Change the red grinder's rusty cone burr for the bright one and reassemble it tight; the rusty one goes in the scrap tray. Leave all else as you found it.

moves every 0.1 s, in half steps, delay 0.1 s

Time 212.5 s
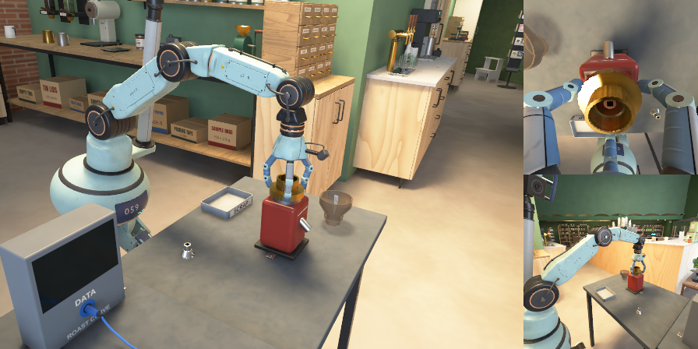C523 R520609484500600500419500441085t500448647i543525647m457524647e444539525

R500500500502388501500
R500500500502388501500
R500500500500390500500
R499500502500392500500
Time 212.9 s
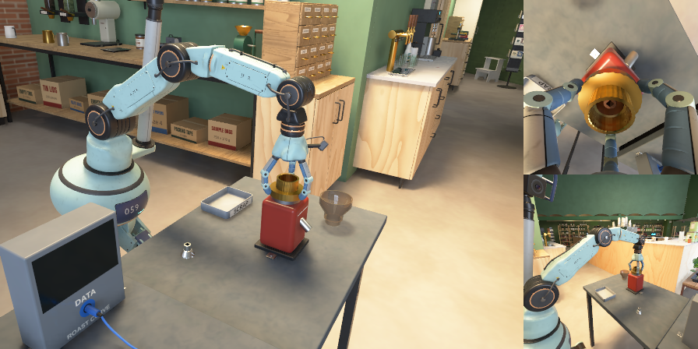C523 R520609484500600500498500400085t500448647i544525647m457525647e444539525

R499500502502390501500
R499500502502390501500
R497500500502388501500
R497500500500390500500
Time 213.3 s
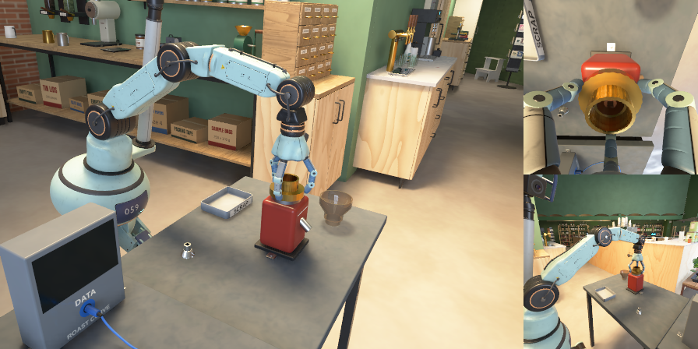C523 R521609484500600500573500431085t500449647i544525647m457525647e444539525

R497500500500392500500t500522496m528482492
R497500500500390503500
R498500499500392503500
R498500499500388500500
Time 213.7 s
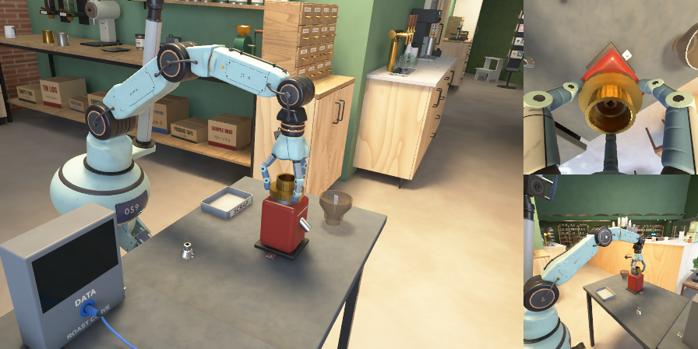C523 R521609484500600500600500495085t500449646i543526647m457525647e444539525

R497500500500390500500i471480492
R498500499499390502500
R498500499499392502500
R497500498500390500500
